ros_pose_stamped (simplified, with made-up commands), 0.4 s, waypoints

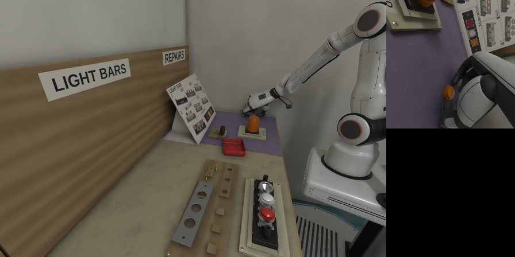R 534 -265 6, 28 -41 -87, 81 58 -1, 25, tips 23 34 155, 23 99 157, 9 62 105, -14 57 94, -30 55 85. Base. Camera 239 851 471, 50 -74 -45, -83 -56 0
pose: {position: {x: 0.5338, y: -0.2649, z: 0.0057}, orientation: {x: 0.442, y: 0.859, z: -0.121, w: 0.228}}
gripper: {position: 0.0250}
thumb: {thumb_x: 0.0231, thumb_y: 0.0339, thumb_z: 0.1549}
index: {index_x: 0.0235, index_y: 0.0988, index_z: 0.1568}
middle: {middle_x: 0.0090, middle_y: 0.0615, middle_z: 0.1051}
ring: {ring_x: -0.0142, ring_y: 0.0570, ring_z: 0.0936}
little: {little_x: -0.0301, little_y: 0.0554, little_z: 0.0847}
base: {forward: 0.0000, left: 0.0000, turn_left: 0.000}

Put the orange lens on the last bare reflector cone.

pose: {position: {x: 0.5333, y: -0.2649, z: -0.0017}, orientation: {x: 0.443, y: 0.859, z: -0.119, w: 0.229}}
gripper: {position: 0.0253}
thumb: {thumb_x: 0.0234, thumb_y: 0.0332, thumb_z: 0.1549}
index: {index_x: 0.0232, index_y: 0.0988, index_z: 0.1568}
middle: {middle_x: 0.0083, middle_y: 0.0614, middle_z: 0.1047}
ring: {ring_x: -0.0143, ring_y: 0.0570, ring_z: 0.0935}
little: {little_x: -0.0296, little_y: 0.0555, little_z: 0.0850}
base: {forward: -0.0002, left: 0.0004, turn_left: 0.000}
